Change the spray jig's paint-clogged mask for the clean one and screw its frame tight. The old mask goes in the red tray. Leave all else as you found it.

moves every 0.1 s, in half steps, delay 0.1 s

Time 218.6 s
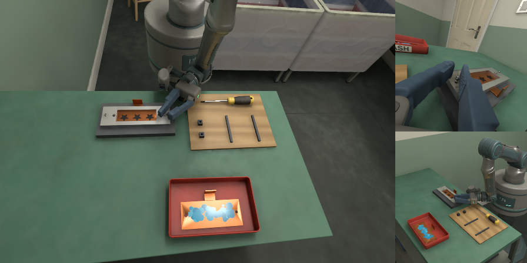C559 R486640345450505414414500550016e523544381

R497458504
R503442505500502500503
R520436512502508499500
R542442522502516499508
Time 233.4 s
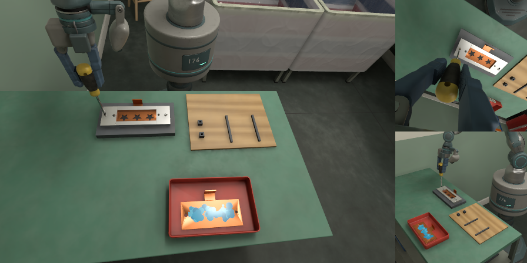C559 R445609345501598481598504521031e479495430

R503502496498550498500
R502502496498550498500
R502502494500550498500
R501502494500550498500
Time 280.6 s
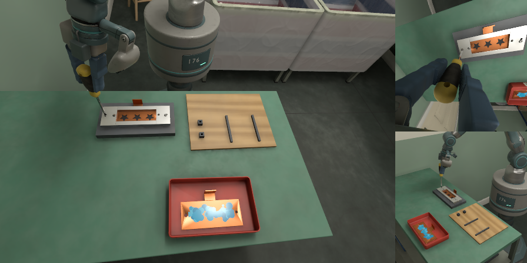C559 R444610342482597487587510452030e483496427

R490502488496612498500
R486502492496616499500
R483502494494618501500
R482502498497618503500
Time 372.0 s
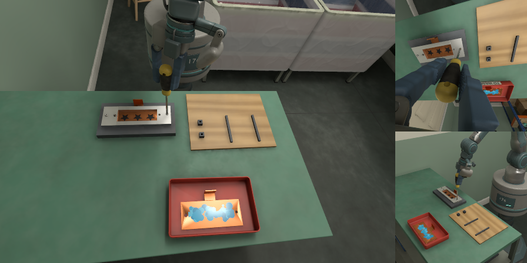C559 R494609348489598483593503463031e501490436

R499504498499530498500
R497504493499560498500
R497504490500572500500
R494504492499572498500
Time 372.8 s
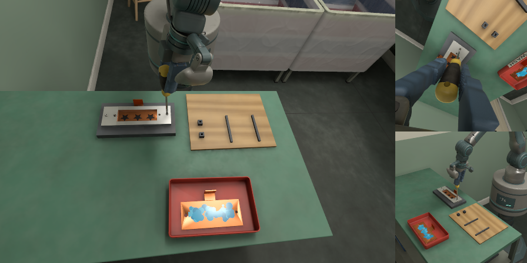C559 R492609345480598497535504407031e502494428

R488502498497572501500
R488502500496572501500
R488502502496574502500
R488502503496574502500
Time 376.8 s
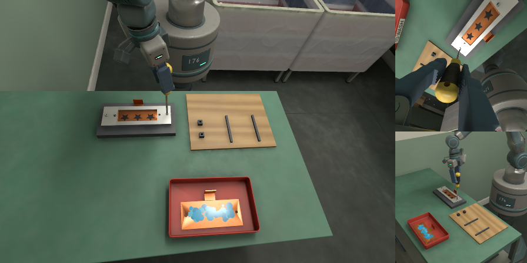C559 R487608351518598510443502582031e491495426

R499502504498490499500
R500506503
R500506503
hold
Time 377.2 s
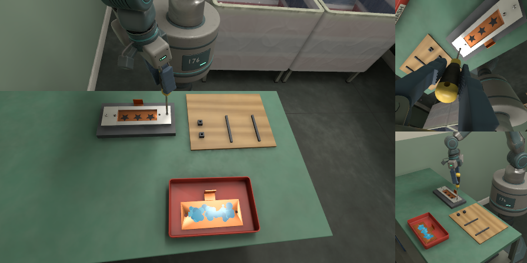C559 R487609351518598511435504576031e491496424

hold
R506502511502548501500
R514504517502598501500
R518504516500616500500
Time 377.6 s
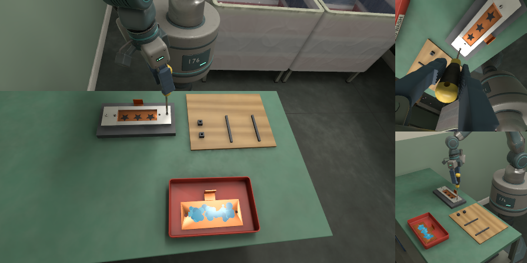C559 R487609352520598506455504589031e491495425

R519504512502618501500
R519504505506618499500
R520504500506616498500
R518504499503610497500
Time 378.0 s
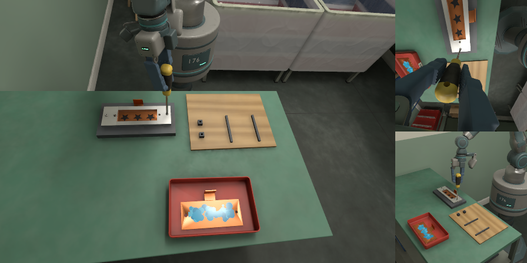C559 R491609353516598487540505591031e494491436

R516504496503602496500
R513504494502598496500
R512504492501596496500
R510504490500594496500
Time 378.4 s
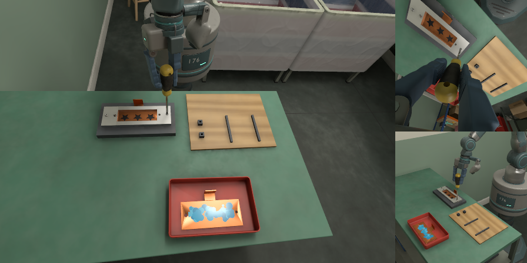C559 R494609351503598479592506538031e498489440

R506502487500594494500
R504502486499594494500
R502502486498598496500
R499502486497602497500
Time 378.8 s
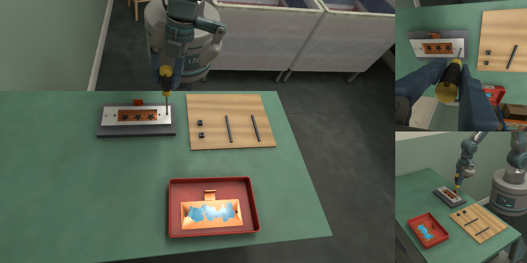C559 R494609348489598482595505470031e500490437

R495502487497608497500
R489502488496614498500
R486502489493616499500
R483502494493618500500
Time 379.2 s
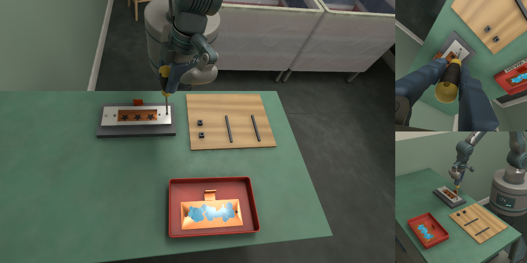C559 R493610345480598497543506410031e502494428

R480502497493618502500
R480502500494618503500
R482502504494618505500
R486502509495618504500
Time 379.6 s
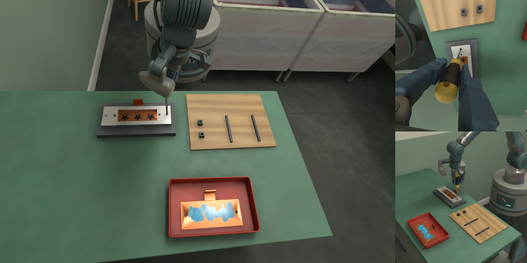C559 R489610345484598514458506410031e500498419

R490502511496596505500
R495502510497550506500
hold
R499502504498502503500
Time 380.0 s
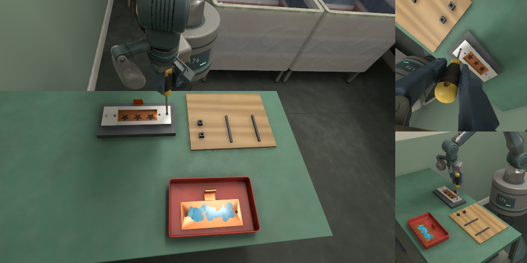C559 R487610346492598519417504445031e497500416

hold
hold
R499494502502500501500
R502488501500492500500
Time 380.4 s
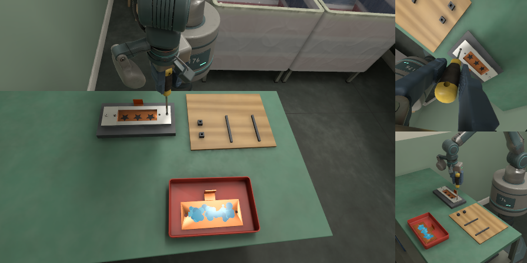C559 R487610346492598519417504445031e497500417

R507488500500452500500
R514492500500408500500
R520496499500388500500
R518496502499384498500
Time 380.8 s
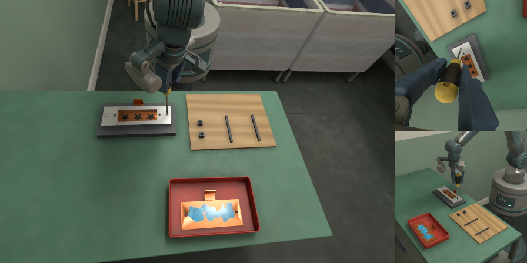C559 R489608345484598514450505413031e499499419

R513496505499384498500
R512496508500384498500
R512498510500384498500
R511498513500386500500
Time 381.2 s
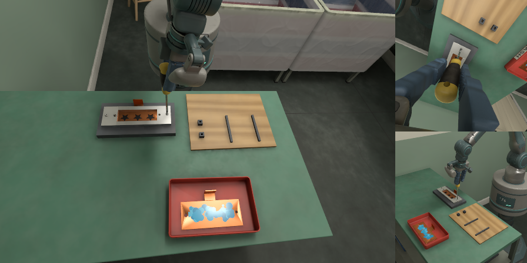C559 R492608346479598497535504407031e502494427

R508496515500388500500
R506496515501392498500
R501496514502398499500
R500498513500404500500
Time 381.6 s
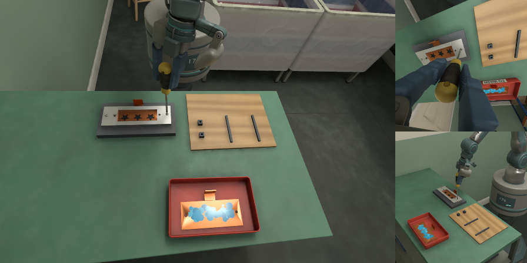C559 R494608349489598482593504463031e501490437

R499498513500406500500
R495498513502406500500
R493496512502406500500
R493496511500406500500
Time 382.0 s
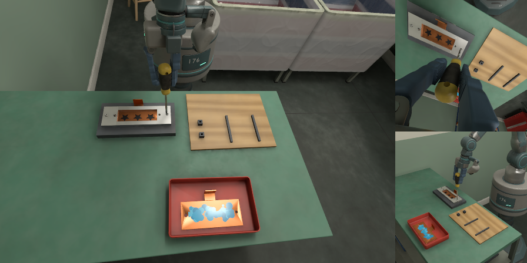C559 R493608351503598480595504532031e498489440

R493496510500404500500
R489496509500398500500
R487498507500390500500
R487498502499386498500
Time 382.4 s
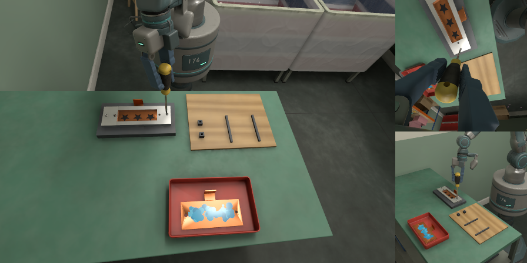C559 R491608352516598487548504588031e495490438

R487498499500384500500
R488496498500382500500
R490496499500382500500
R492498500500406500500
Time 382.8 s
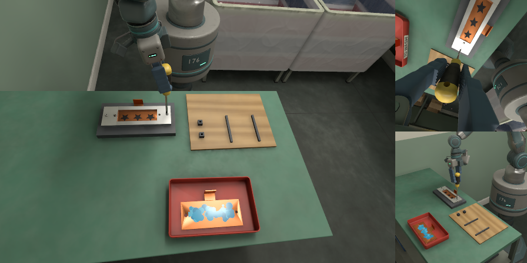C559 R488608352521598504463504593031e491494429

R496500500498452499500
R500502503
R502506504
R500506503500500500500
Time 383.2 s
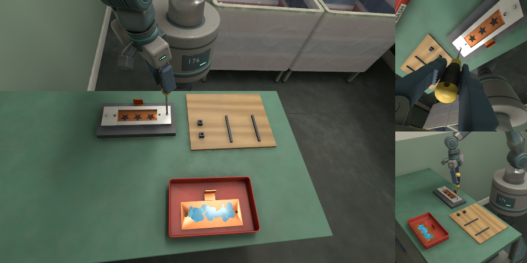C559 R487609351519598510435505576031e491496424

R500502503
hold
hold
R506502511500550503500
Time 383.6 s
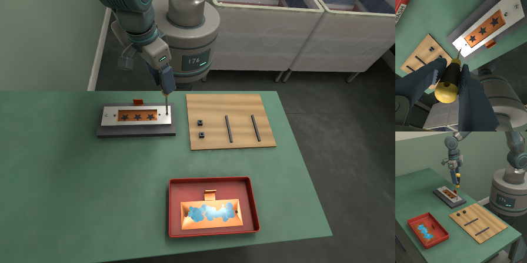C559 R487610351519598510435505576031e491496424

R514502517500598503500
R517504518500616500500
R519502512503616499500
R519502505506616499500
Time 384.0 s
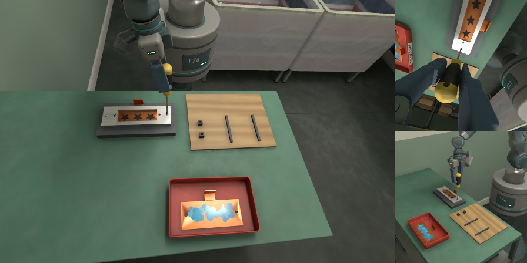C559 R489610353520598493498508600031e492492432

R520502501506616498500
R518502497505610496500
R516502496504602495500
R513502494502598496500
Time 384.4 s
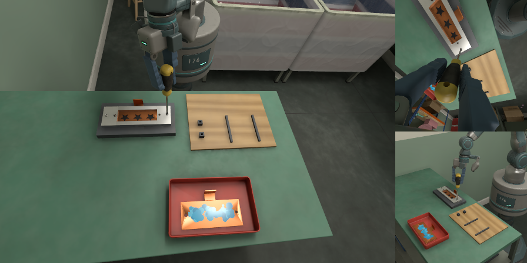C559 R493610352509598481573507568031e496489439

R512504492501596496500
R510502490500594496500
R506502487499592496500
R504502486499594496500
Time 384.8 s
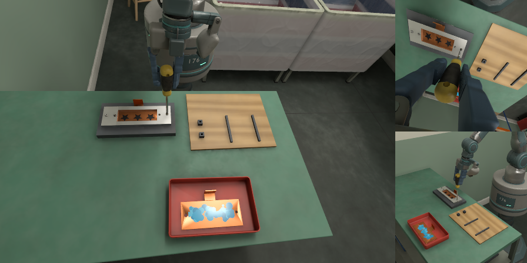C559 R494610350494598480600507504031e499489439

R500502486498598496500
R497502486497606497500
R494502485497612497500
R490502485494616499500
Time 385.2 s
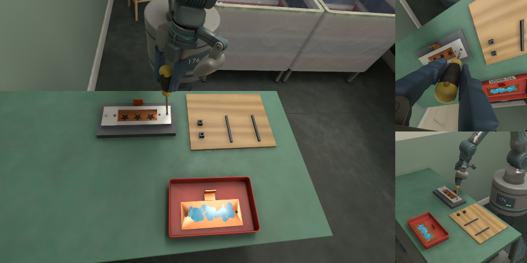C559 R494610347482598490575507434031e502492433

R486502489494616500500
R484502493493616500500
R480502497493618502500
R480502500494618503500
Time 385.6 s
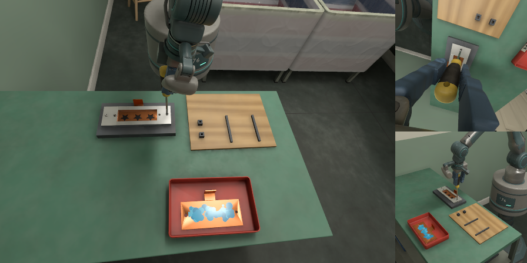C559 R491610345480598507498507400031e502497422

R483502506495618505500
R487502511495618504500
R490502511496592505500
R496502507499544504500
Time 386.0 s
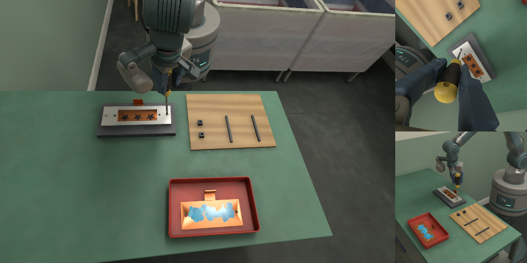C559 R488610346492598519423506437031e498500417

hold
hold
hold
R499494502
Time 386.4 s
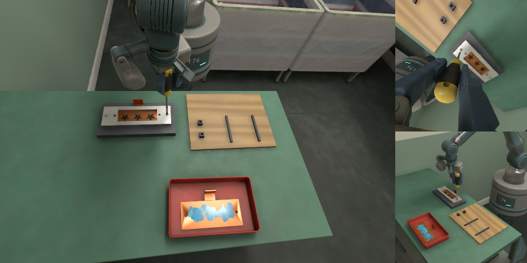C559 R488610346493598520417505445031e497500416

R501488503500492500500
R507488500500452500500
R516494499500408500500
R518496501500388500500
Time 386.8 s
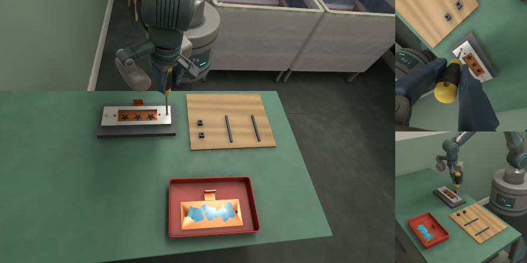C559 R488609346489598518433506426031e498500417

R516496501499384498500
R513496505499384498500
R514496508500384498500
R512496510500384500500
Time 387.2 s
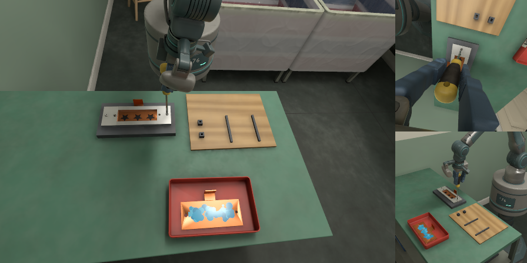C559 R492609346479598502514505401031e502496424

R509496513500384500500
R508496515501386498500
R506498515501390498500
R501498514502396499500
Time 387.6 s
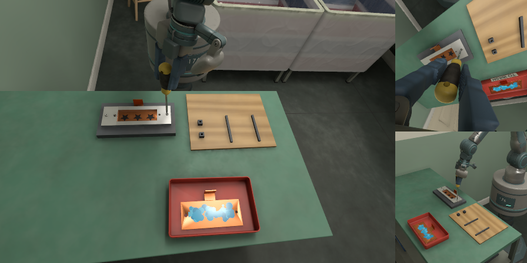C559 R493609348485598485584505447031e502491434

R500496513502402499500
R497496513500406500500
R497498514500406500500
R495498514500406500500
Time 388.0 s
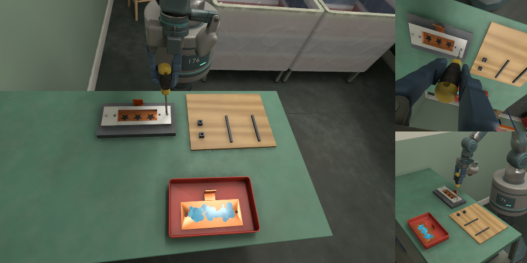C559 R493609351498598479598505517031e499489440

R493496511500406500500
R491496509500404500500
R490496507500398500500
R487498504500390500500
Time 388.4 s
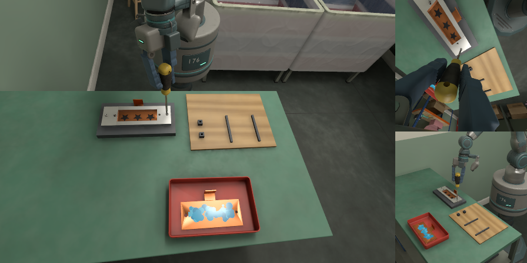C559 R491608352512598483563506577031e496489440

R487498502500384500500
R487498501500382500500
R488496500500382500500
R488496497498384500500
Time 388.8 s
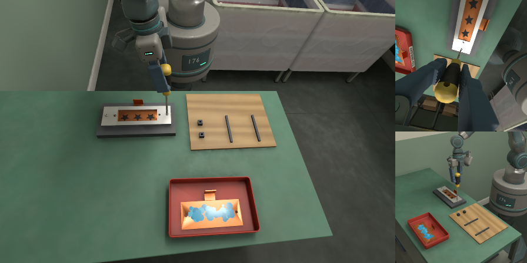C559 R488609352521598499482505598031e492492432

R492498498498410499500
R497500501500456500500
R500502503
R502506504
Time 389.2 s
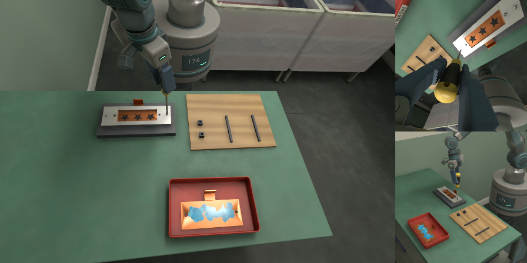C559 R487609351519598510435505576031e491496425

R502506504
R500502503500500500500
R500500503
hold
hold
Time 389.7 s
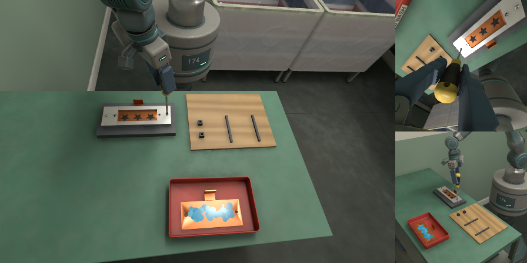C559 R487610351519598509435506576031e491496424

R506502511500548500500
R512504516500598500500
R517504518500616500500
R519502512504618500500
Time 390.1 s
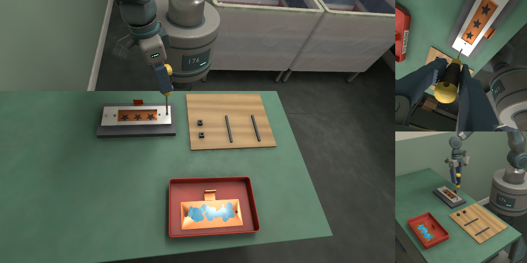C559 R488610353521598497476508597031e491493429

R519502505506616499500
R520502501506612498500
R518502499505604496500
R516502496504598495500
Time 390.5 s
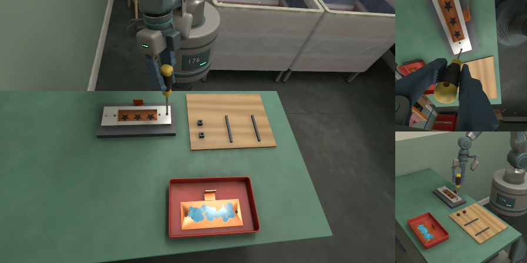C559 R492610352511598482557508582031e495490438

R513504494502594496500
R511504493501592496500
R510502492500590496500
R506502489500592496500
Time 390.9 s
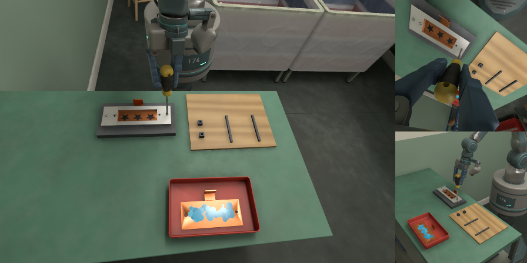C559 R494610350497598479596508526031e499489440

R504502489499594496500
R502502488498596496500
R498502486497602496500
R495502485497610497500
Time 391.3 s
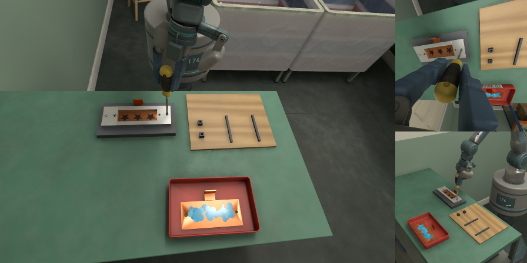C559 R494610348484598486590508457031e501491435

R490502487495614499500
R486502488494616500500
R484502491494618501500
R481502494495618502500
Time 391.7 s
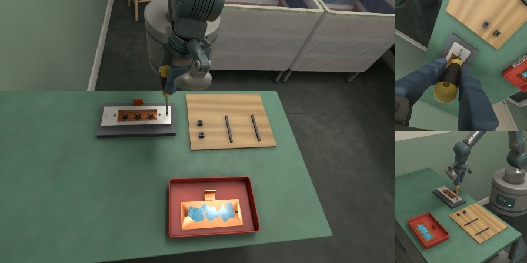C559 R492610345479598503526508404031e503495425

R480502501493618503500
R482502505494618504500
R486502510495618505500
R490502512497604506500
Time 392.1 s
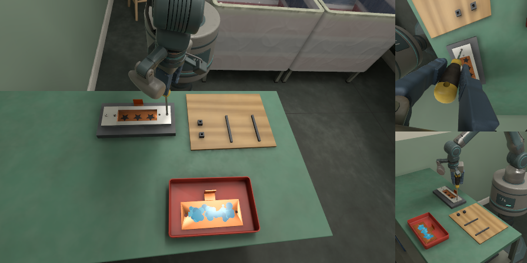C559 R488610345488598518442508419031e499500417

R497502508498560504500
R499502504
hold
hold
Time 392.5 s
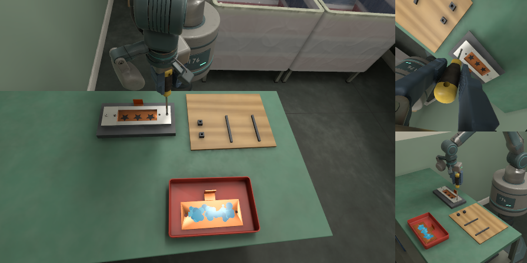C559 R488610346494598521417507445031e497501416

R499494502
R501488503500492500500
R507488500500452500500
R516492499500408500500
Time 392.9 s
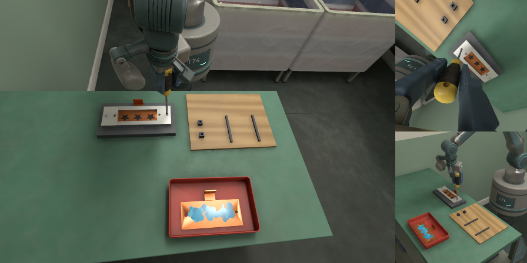C559 R487609346493598520420507440031e497501416

R517496499500388500500
R516496501499384498500
R513498505499384498500
R512496508500384498500
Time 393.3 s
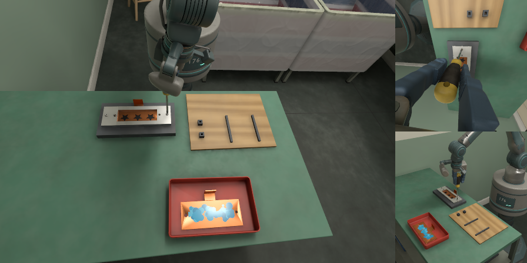C559 R491609345480598508492507401031e501498421

R512496510500384498500
R511496513500384500500
R508498515500386500500
R506498515501390498500
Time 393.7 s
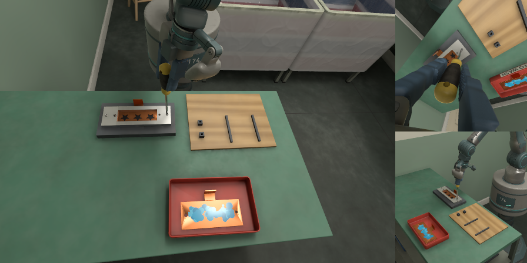C559 R493609347481598489571507430031e502492431

R501496514502396499500
R500496513502402499500
R497496513500406500500
R495498512500406500500
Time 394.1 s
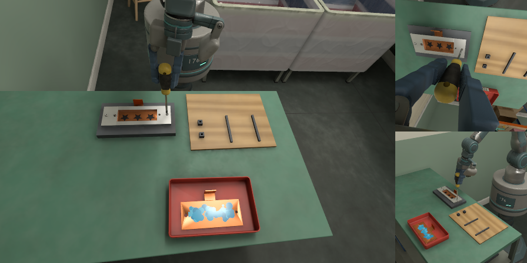C559 R493609350493598480600506499031e500489439

R495498514500406500500
R493496511500406500500
R491496509500406500500
R490498507500404500500
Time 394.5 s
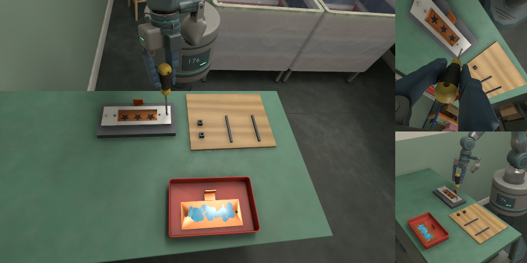C559 R492609352508598480577507564031e497489441

R490498504500396500500
R488498503500388500500
R487496501500386500500
R490496500500384500500
